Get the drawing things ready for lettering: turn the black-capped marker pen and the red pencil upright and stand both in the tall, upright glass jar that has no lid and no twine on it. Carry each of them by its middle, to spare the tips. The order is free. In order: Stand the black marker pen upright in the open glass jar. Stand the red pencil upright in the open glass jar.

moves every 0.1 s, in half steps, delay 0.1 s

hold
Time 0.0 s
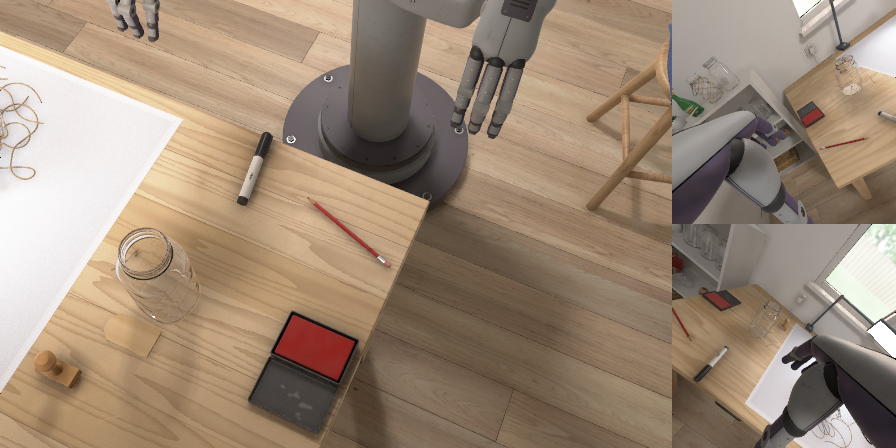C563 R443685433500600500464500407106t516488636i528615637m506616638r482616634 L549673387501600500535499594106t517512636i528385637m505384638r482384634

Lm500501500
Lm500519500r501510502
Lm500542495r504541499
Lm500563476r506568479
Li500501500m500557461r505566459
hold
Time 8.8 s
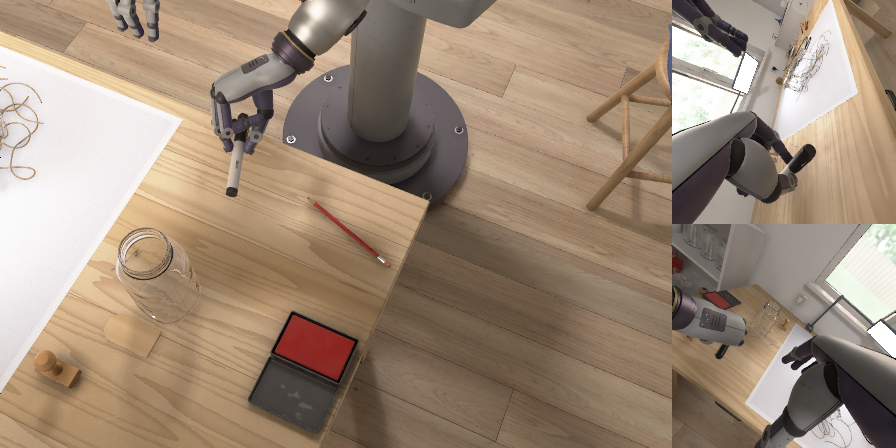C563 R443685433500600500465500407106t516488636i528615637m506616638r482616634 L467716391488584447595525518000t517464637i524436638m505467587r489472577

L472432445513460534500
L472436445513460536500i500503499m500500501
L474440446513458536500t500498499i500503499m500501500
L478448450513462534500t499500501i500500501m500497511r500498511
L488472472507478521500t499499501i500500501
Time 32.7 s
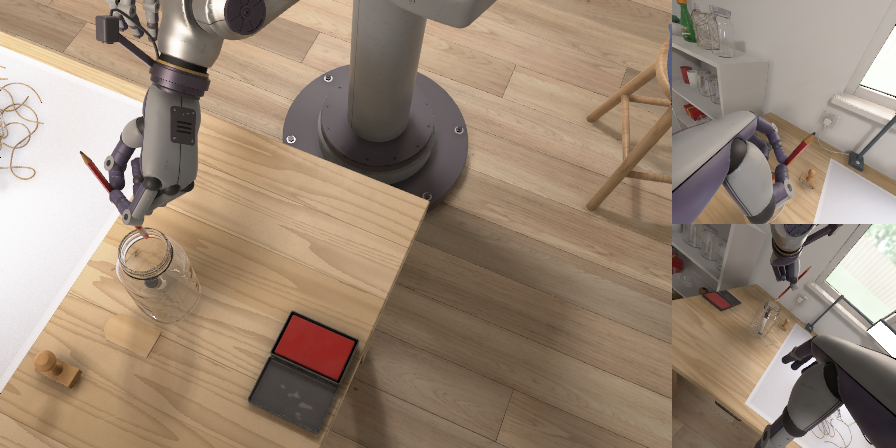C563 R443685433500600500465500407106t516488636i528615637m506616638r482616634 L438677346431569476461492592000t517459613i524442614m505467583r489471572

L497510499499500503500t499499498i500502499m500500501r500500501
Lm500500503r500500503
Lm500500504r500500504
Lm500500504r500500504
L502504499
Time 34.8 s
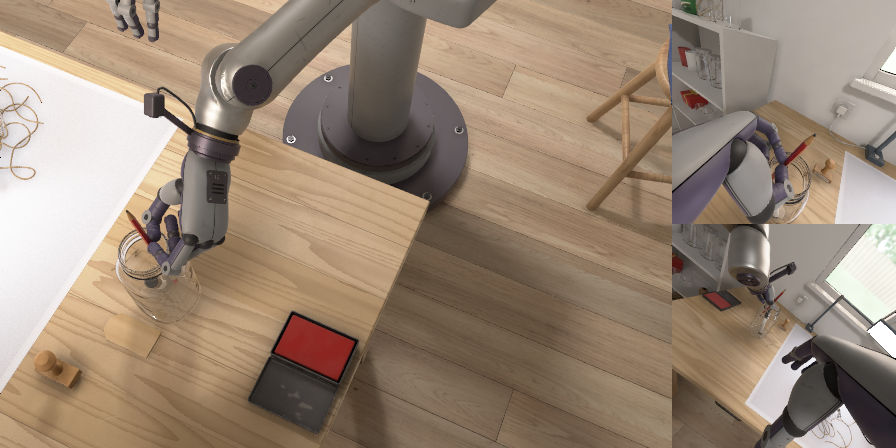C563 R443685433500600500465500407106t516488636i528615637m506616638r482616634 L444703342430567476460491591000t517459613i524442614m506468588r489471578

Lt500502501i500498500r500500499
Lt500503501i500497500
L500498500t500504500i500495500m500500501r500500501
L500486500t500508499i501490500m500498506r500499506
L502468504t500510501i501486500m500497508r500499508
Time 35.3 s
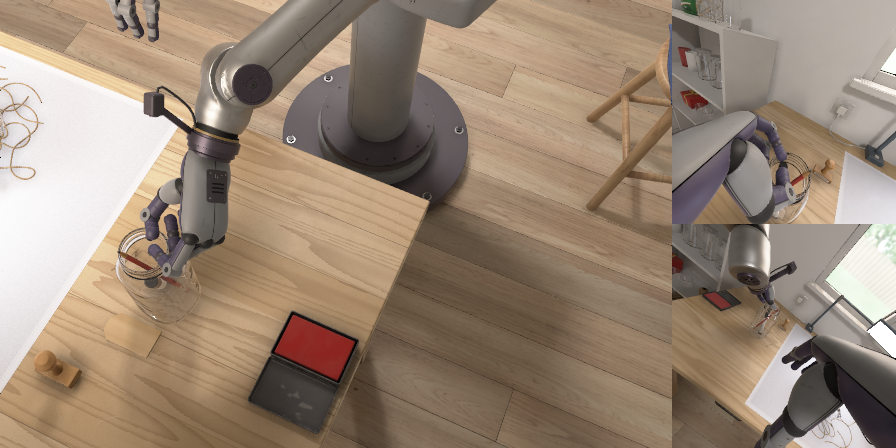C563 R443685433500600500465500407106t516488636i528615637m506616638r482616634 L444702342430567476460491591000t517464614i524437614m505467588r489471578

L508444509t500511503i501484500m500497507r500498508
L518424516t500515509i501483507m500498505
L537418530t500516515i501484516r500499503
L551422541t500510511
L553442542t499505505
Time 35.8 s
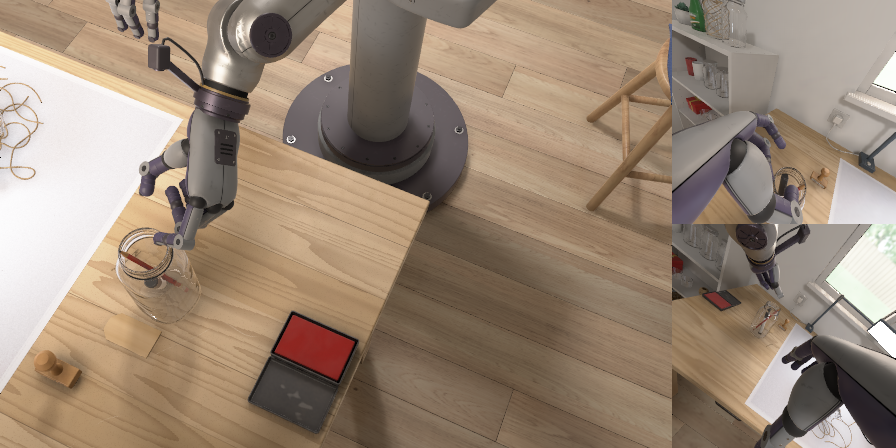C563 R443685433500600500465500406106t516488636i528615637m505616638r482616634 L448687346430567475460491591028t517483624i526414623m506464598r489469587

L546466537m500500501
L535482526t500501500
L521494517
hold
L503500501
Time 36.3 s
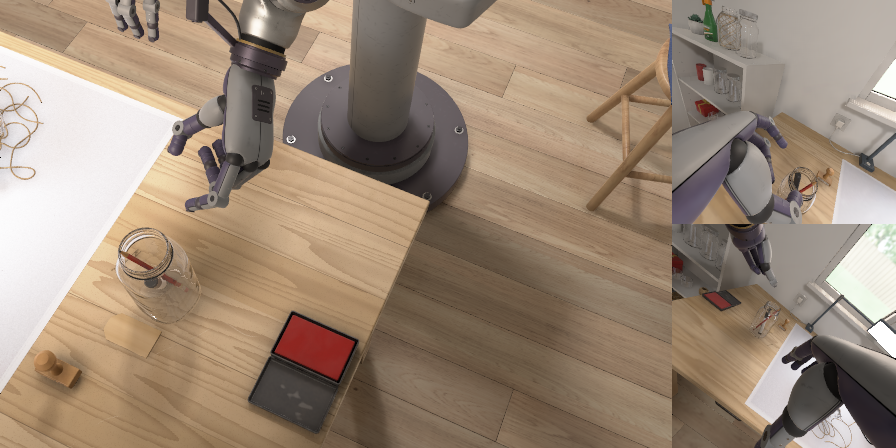C563 R443685433500600500465500407106t516488636i528615637m505616638r482616634 L459678354430567475460491591035t517488629i526409630m506464599r489469588

hold
L500500500
hold
hold
hold
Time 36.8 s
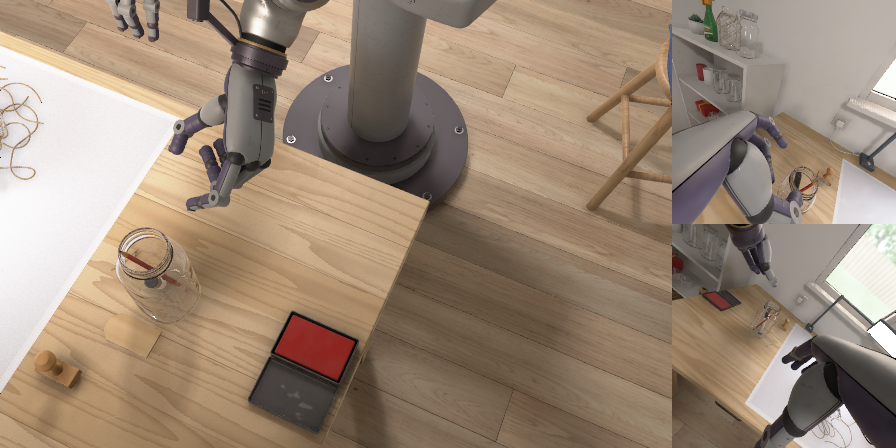C563 R443685433500600500465500407106t516488636i528615637m506616638r482616634 L460678354430567476460491591036t517489629i526409630m506464599r489469588

hold
hold
hold
hold
hold
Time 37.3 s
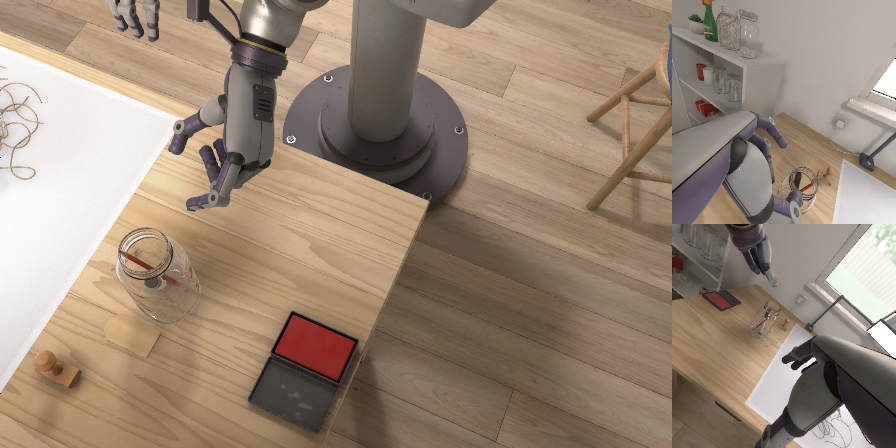C563 R443685433500600500465500407106t516488636i528615637m505616638r482616634 L460678354430567476460491591036t517489629i526409630m505464599r489469588

done
